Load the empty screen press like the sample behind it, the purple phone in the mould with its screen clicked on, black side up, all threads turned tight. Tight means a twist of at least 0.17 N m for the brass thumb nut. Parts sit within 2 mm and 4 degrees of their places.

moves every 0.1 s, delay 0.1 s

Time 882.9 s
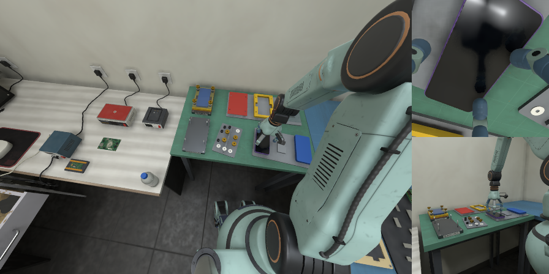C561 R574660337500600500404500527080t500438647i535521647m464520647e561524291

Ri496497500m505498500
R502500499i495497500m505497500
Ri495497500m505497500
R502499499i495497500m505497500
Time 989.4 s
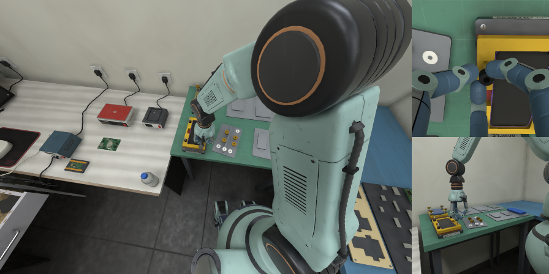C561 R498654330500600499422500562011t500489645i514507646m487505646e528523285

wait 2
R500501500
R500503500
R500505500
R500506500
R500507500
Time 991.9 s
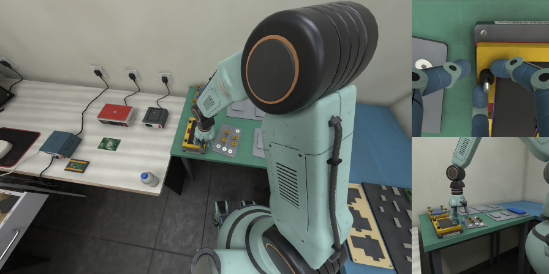C561 R498660330500600499422500562024t500480646i518510646m482510646e526526289

R501481500t500493500i505503500m495503500
R505476499500502500500t500481500i516509500m484509500
R512477498500504500500t500471500i525514500m475515500
R528481497500509500500t500470500i527515500m473516500
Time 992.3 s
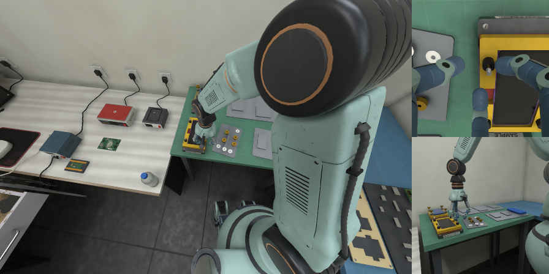C561 R500651330500600499424500565054t500464647i530517647m470517647e530520283

R543486495500514500500
R552491494500516500500
R556494494500517499500
R557496493500518499500
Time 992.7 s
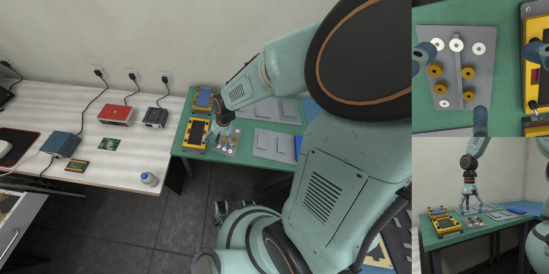C561 R521646327499600500440499580096t500444647i548528647m452528646e541515277

R558497493500518499500
R558498493499518499500
R557500494499517499500
R558501493500517499500
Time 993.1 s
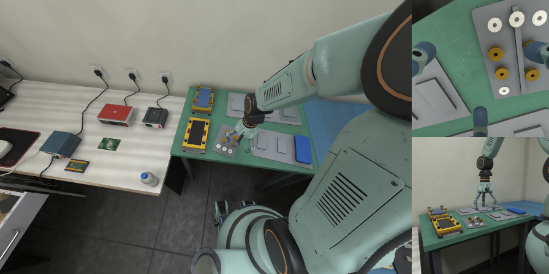C561 R546646324499600500464500593097t500444647i549528647m451528646e550512273

R558501494500517499500
R559502493500517499500
R558503494500516499500
R558503494500516499500
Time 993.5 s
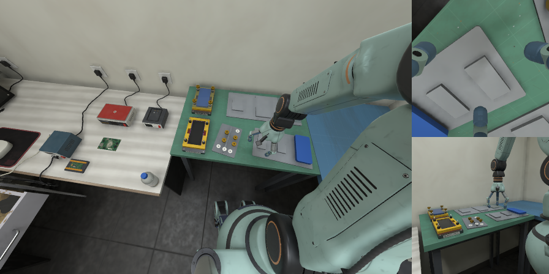C561 R569646322499600500486500599097t500444647i549528647m451528646e556512272

R558504494500516499500
R559505493499515499500
R558506494499514499500
R558507494500514499500
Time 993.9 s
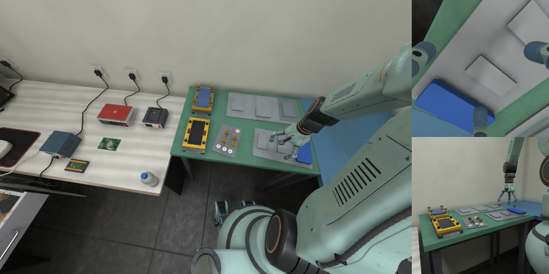C561 R594648319499600500509500600097t500444647i549528647m451528646e565514274

R557508494500512499500
R552509495500509499500
R545511496500506499500
R531511497
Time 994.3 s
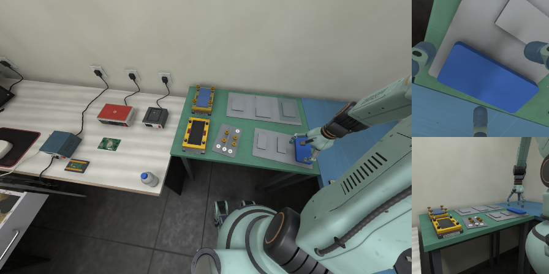C561 R617651316499600500525500597097t500444647i549528647m451528646e577519278

R519510498
R508506499
R502502500
hold
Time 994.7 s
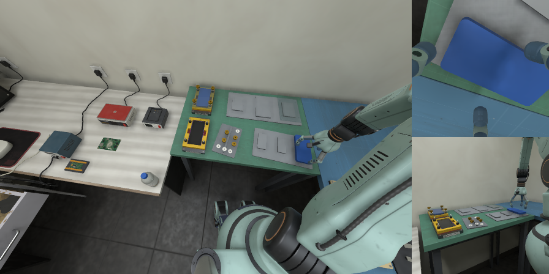C561 R624655315499600500526500597097t500444647i549528647m451528646e584523280

hold
R500507500
R501515501
R501518501
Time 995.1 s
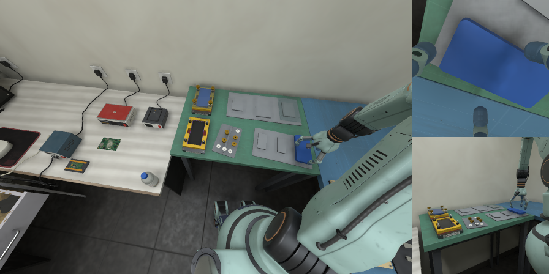C561 R624657315499600500526500597097t500444647i549528647m451528646e584523281

R500517500
R500514500
R500511500
R500506500
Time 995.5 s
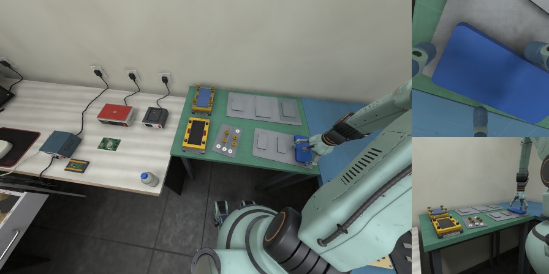C561 R624664315499600500526500597097t500444647i549528647m451528646e588528285

hold
hold
Rt500506500i495498500m505497500
hold
hold
